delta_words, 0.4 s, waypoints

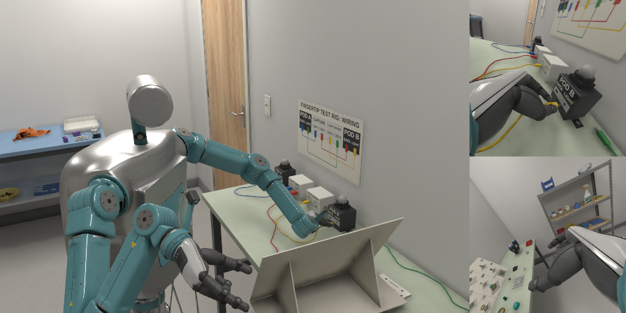R -5 461 579, 90 42 -9, -10 0 -100, 57, tips 15 -2 124, 15 96 126, 6 44 74. L 332 806 1371, 79 52 32, 37 0 -93, 0, tips 15 -37 123, 16 -58 125, 7 -45 62. Base. Camera 849, -2 35 94, 100 4 0

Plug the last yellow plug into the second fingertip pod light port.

R close 1t500500500i500500500m500500500 L right 6 away 1 ccw 4t504472486i506530485m500500501 B500500500
